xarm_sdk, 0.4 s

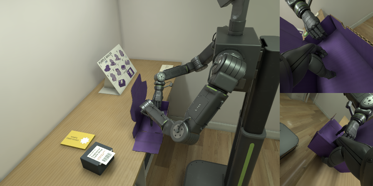R 423 -93 821, 0 0 -100, -9 100 0, 12, tips 13 30 102, 14 54 104, 3 55 104, -10 56 101, -24 57 92. L 441 48 815, 1 0 -100, -24 97 -1, 59, tips 13 -4 105, 18 -76 105, 3 -75 105, -10 -76 102, -23 -77 91. Base. Camera 145 979 1629, 31 -79 -53, -94 -32 -7
right.set_servo_cartesian([423.0, -93.4, 821.0, 179.9, -0.2, -175.0])
right.set_gripper_position(125)
right.move_thumb(13.4, 29.8, 101.5)
right.move_index(13.7, 53.6, 104.3)
right.move_middle(3.5, 54.8, 104.0)
right.move_ring(-10.3, 55.7, 101.2)
right.move_little(-23.8, 57.5, 91.7)
left.set_servo_cartesian([441.2, 48.3, 814.8, -179.7, 0.3, -166.1])
left.set_gripper_position(624)
left.move_thumb(13.0, -3.8, 104.8)
left.move_index(17.5, -75.7, 105.4)
left.move_middle(3.5, -75.5, 105.2)
left.move_ring(-10.4, -76.2, 102.4)
left.move_little(-23.1, -77.3, 90.9)
base.move(0.0, 0.0, 0.0)

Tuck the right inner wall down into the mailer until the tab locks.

right.set_servo_cartesian([423.1, -93.9, 843.4, 179.9, -0.2, -175.0])
right.set_gripper_position(136)
right.move_thumb(13.4, 28.9, 101.4)
right.move_index(13.7, 54.6, 104.4)
right.move_middle(3.5, 55.8, 104.0)
right.move_ring(-10.3, 56.7, 101.2)
right.move_little(-23.8, 59.5, 91.7)
left.set_servo_cartesian([439.9, 49.1, 807.6, -180.1, -0.1, -166.2])
left.set_gripper_position(706)
left.move_thumb(11.0, -0.8, 103.7)
left.move_index(17.6, -75.9, 105.4)
left.move_middle(3.5, -84.6, 106.2)
left.move_ring(-10.4, -76.0, 102.4)
left.move_little(-22.7, -77.7, 90.8)
base.move(0.0, -0.1, 0.0)
